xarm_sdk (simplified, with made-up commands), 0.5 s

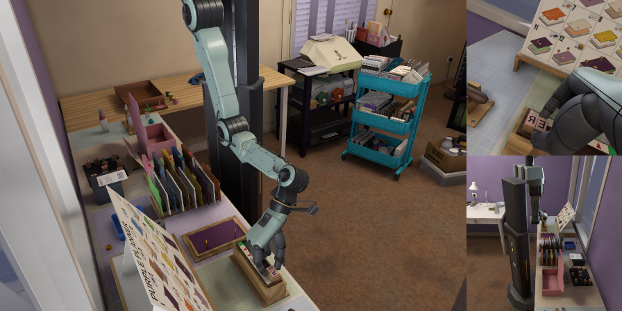R 522 403 94, 17 22 -96, 78 -62 0, 11, tips 20 35 148, 21 76 150, 9 54 76, -13 52 67. Base. Camera 1169 617 888, -77 -37 -52, -42 91 -4
arm.set_servo_cartesian([521.7, 403.5, 94.5, -179.9, -15.9, 51.7])
arm.set_gripper_position(83)
arm.move_thumb(19.8, 34.7, 148.3)
arm.move_index(20.9, 75.9, 149.9)
arm.move_middle(8.6, 54.1, 75.7)
arm.move_ring(-13.5, 51.7, 66.9)
base.move(0.0, 0.0, 0.0)

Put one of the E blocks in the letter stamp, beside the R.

arm.set_servo_cartesian([521.9, 403.8, 104.8, -179.9, -15.9, 51.7])
arm.set_gripper_position(129)
arm.move_thumb(19.8, 30.5, 148.3)
arm.move_index(19.8, 80.6, 149.9)
arm.move_middle(8.6, 52.6, 81.2)
arm.move_ring(-13.5, 50.2, 71.4)
